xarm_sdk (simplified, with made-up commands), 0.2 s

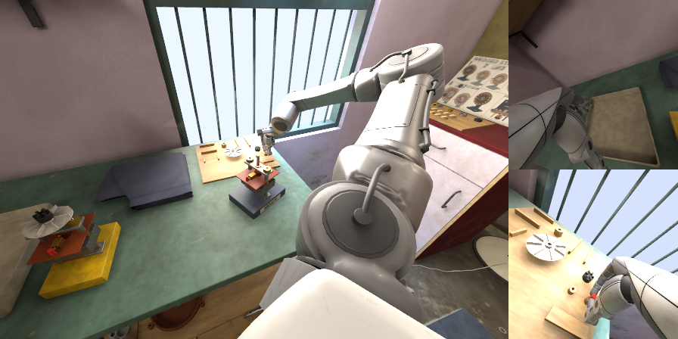R 483 -679 27, 1 -1 -100, 80 -59 1, 0, tips 18 40 123, 19 61 125, 7 47 80, -11 43 71. L 658 189 276, 0 0 -100, -100 0 0, 104, tips 9 10 133, 25 -112 135, 6 -113 135, -11 -113 131. Base. Head -54 38. Camera 105 -71 498, 46 -63 -62, -81 -59 0
right.set_servo_cartesian([483.3, -678.7, 26.7, 179.2, 0.2, 53.5])
right.set_gripper_position(0)
right.move_thumb(17.8, 39.7, 122.8)
right.move_index(18.9, 61.0, 124.9)
right.move_middle(7.1, 46.5, 80.0)
right.move_ring(-10.8, 43.2, 71.1)
left.set_servo_cartesian([658.4, 189.2, 275.6, 179.9, 0.1, -90.0])
left.set_gripper_position(850)
left.move_thumb(8.8, 9.9, 133.1)
left.move_index(24.9, -112.5, 134.8)
left.move_middle(6.5, -112.5, 135.3)
left.move_ring(-11.4, -113.3, 131.3)
base.move(0.0, 0.0, 0.0)
head.move(-53.8, 38.5)

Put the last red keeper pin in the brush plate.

right.set_servo_cartesian([483.8, -678.9, 33.1, 179.2, 0.2, 53.5])
right.move_thumb(18.8, 46.7, 119.8)
right.move_index(20.9, 53.0, 119.9)
right.move_middle(7.1, 46.5, 76.0)
right.move_ring(-10.8, 43.2, 68.1)
left.set_servo_cartesian([658.5, 189.0, 275.6, 179.9, 0.1, -90.0])
